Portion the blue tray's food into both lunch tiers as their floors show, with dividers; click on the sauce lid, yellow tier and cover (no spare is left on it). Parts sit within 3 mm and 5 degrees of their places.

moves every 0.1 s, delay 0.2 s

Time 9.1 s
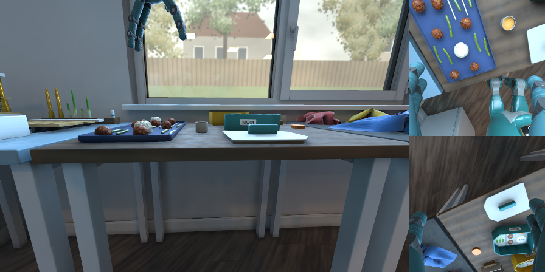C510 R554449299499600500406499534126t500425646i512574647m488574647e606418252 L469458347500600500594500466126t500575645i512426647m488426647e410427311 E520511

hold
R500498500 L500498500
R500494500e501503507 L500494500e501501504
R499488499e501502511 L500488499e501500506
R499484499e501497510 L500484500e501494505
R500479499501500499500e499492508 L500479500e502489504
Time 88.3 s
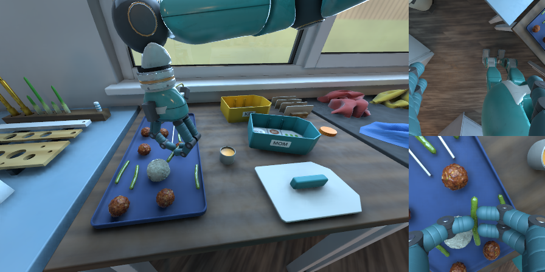C535 R484553313510599495590489457003t500488629i512508631m488508631e548485338 L424461221500600500570500571126t500575645i512426647m488426647e404424152 E454536

R536493540503542503500
R538493542503544502500e549477496
R538493543503545502500e545475493
R539494543504546501500
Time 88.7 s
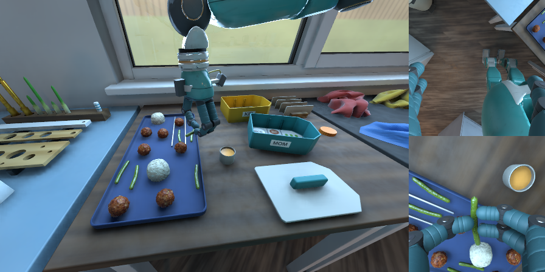C535 R498549329503600495554494416003t500488629i512508631m488508631e567478339 L424461221500600500570500571126t500575645i512426647m488426647e404424152 E454536

R539495543505545500500
R538495543505545499500
R538497543504545499500
R538499543504545498500
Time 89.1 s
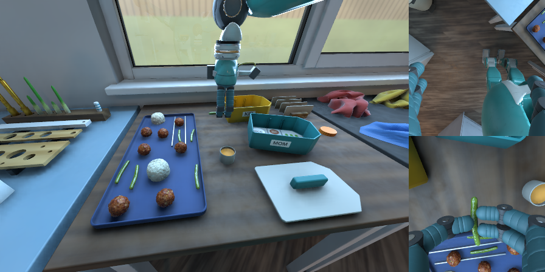C535 R516546348500600501489501401003t500488629i512508631m488508631e584468335 L424461221500600501570500571126t500575645i512426647m488426647e404424152 E454536

R539500544504545497500
R538500543504545497500
R536500542503543497500
R531501537502537496500
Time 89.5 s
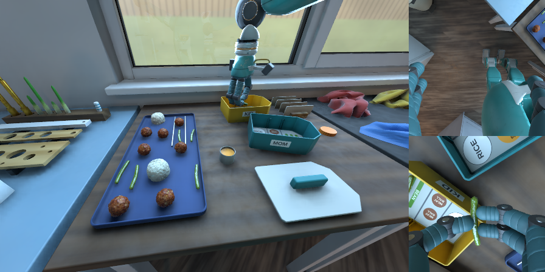C535 R533546367505600505429507430003t500488629i512508631m488508631e592463332 L424461221500600501570500571126t500575645i512426647m488426647e404424152 E454536

R525503530502531496500
R517505520501522498500
R512505513501514499500
R506503507501507499500
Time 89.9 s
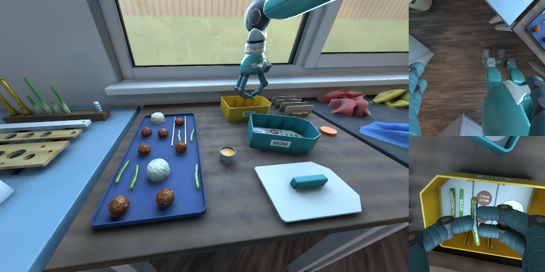C535 R546546381512599503404512476003t500488629i512508631m488508631e591464332 L424461221500600500570500571126t500575645i512426647m488426647e404424152 E454536

Rt500504497m500499500
hold
hold
R500510500500500500500e496502502
